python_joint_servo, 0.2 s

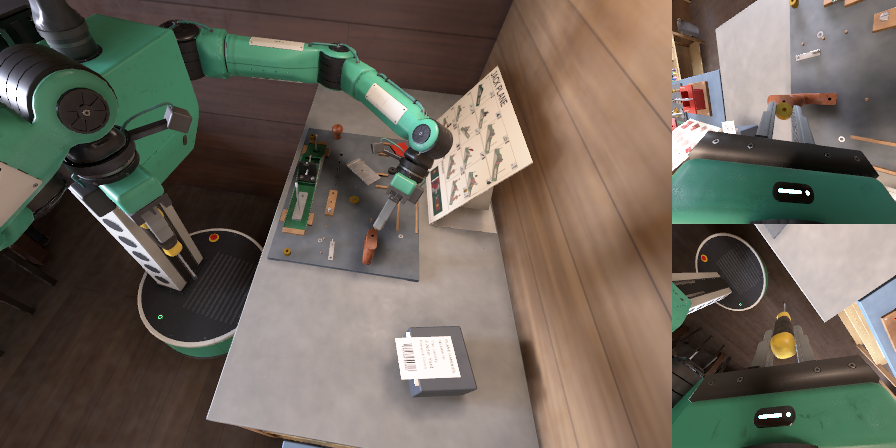R joints 117 60 -77 127 -56 109 5, 375 -257 335, -1 1 -100, 94 -35 -1, 28. L joints 86 21 -83 65 121 -81 33, 682 14 140, -26 -57 -78, 6 80 -60, 24. Torso joints 609. Base. Camera 694 -435 716, -15 57 -81, 95 31 4
right.servo_j([2.039, 1.045, -1.341, 2.211, -0.970, 1.898, 0.085])
right.gripper.move(0.028)
left.servo_j([1.501, 0.366, -1.448, 1.135, 2.111, -1.408, 0.577])
left.gripper.move(0.024)
torso.move(0.609)
base.move(0.000, 0.000, 0.000)

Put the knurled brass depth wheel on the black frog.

right.servo_j([2.026, 1.052, -1.347, 2.227, -0.984, 1.885, 0.085])
right.gripper.move(0.000)
left.servo_j([1.504, 0.412, -1.451, 1.270, 2.001, -1.407, 0.321])
left.gripper.move(0.000)
torso.move(0.618)
